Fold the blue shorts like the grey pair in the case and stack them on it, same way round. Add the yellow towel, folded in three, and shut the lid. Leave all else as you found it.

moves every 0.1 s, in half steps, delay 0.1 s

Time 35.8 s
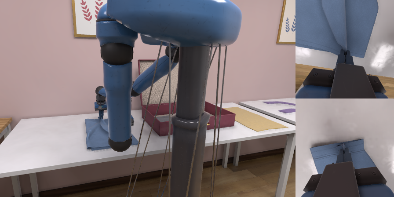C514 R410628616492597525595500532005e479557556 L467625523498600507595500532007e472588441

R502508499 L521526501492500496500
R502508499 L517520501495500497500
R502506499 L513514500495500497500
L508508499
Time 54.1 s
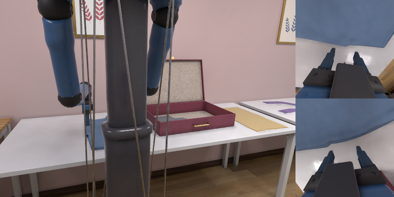C514 R465618580495600498455500589072e502544511 L404613546500600500532500405060e412549467

hold
R500498500
hold
hold
R500500500
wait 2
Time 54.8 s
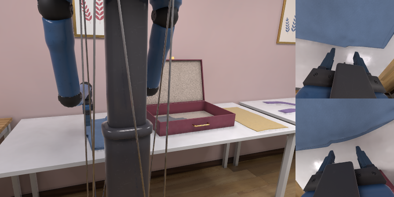C514 R465618580495600498455500590069e502545511 L405613547500600500532500405060e413549467

R498500494500502500500 L503502501
R494500487 L503508503500502500503
R488502477501504497500 L506516506
R485506467501508497500 L511522509500500500506
R484510463501508497500 L512526511
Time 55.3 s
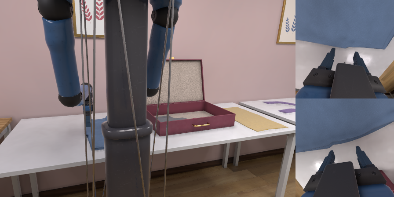C514 R463618578496600498457500590069e502545509 L406615547500600500531500405060e413548468

R484514465501508497500 L512530511500500500503
R486518469501508497500 L511532507
R487522475501510497500 L508532506
R490524482501510497500 L503532503
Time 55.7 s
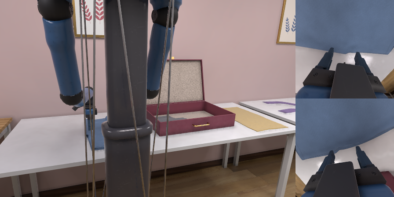C514 R460621570498600500463500593069e502547504 L408622549500600500532500405069e413548471

R493526485501508497500 L503534501
R494534489499504498500 L502532499
R496538493 L502528499
R497530497 L500520500
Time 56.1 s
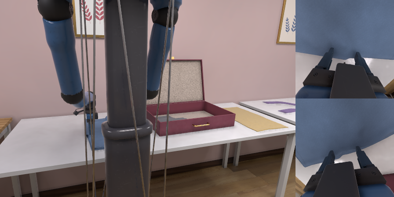C514 R458628567500600500469500595069e501547503 L409629550500600500531500405069e413547474

R499520498 L500512500
R500510500
hold
hold
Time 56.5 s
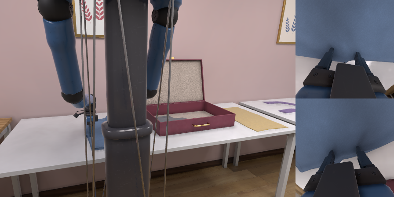C514 R458633566500600500469500595069e500546504 L409632550500600500531500405069e413546475

hold
hold
L500502500
R500502500 L500504500
R499504498 L500504500
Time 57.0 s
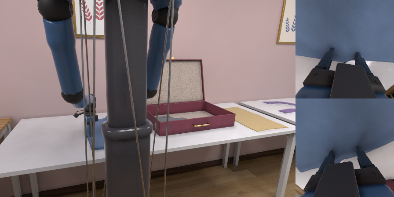C514 R458633566500600500469500595069e500546504 L409633550500600500531500405069e413546475

R500504500 L500506500
R500504500 L500506500
R500504500 L500506500
R500504500 L500506500
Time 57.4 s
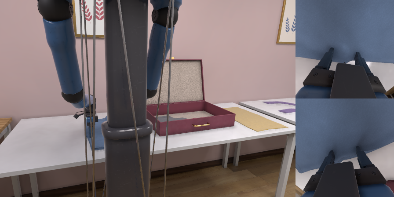C514 R458634566500600500469500595069e500546505 L409634550500600500531500405069e413546476

R500504500
R500504500500500500490 L500504500500502500490
R500504500500500500490 L500504500500502500490
R500504500500500500490 L500506500500500500490
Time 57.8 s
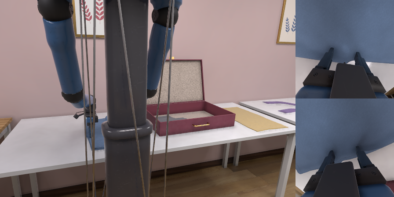C514 R458634566500600500469500595069e500546505 L409634550500600500531500405069e413546476

R500506500
hold
R500504500500500500503 L499506498498500501504
R500506500500500500495 L499506498498500501495
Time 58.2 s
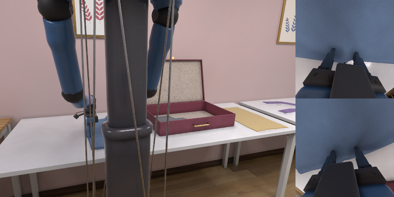C514 R458634566500600500469500595060e500546505 L409634550500600500531500405059e413546476

hold
hold
L499506498500500500490
hold
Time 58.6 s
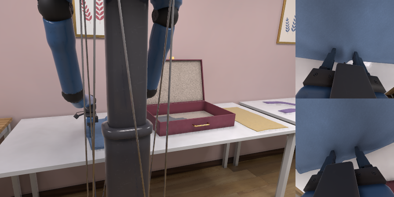C514 R458634566500600500469500595062e500546505 L409634550500600500531500405055e413546476

L499506498499500498504
R502506499500500500490 L499508498497500499495
R502506499500500500490 L499508498498500501500
R500506500500500500503 L501506497
